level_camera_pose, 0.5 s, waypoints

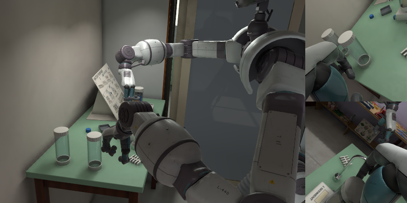R -94 463 1229, 1 100 -1, 12 -1 -99, 39, tips 21 17 153, 21 98 154, 9 54 92. L -105 529 809, 0 100 0, 74 0 -67, 18, tips 24 -31 133, 25 -86 136, 9 -54 93. Base. Camera 663, 2 34 94, 100 -6 0
R477616557501600499512499401039t500500500i500500500m500500500 L474632452500600500574500433018t500500500i500500500m500500500 B500500500

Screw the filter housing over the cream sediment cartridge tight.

R476616557502600501579499439039i500501500 L474632452499600500574500433018t500499500i500501499m500499499
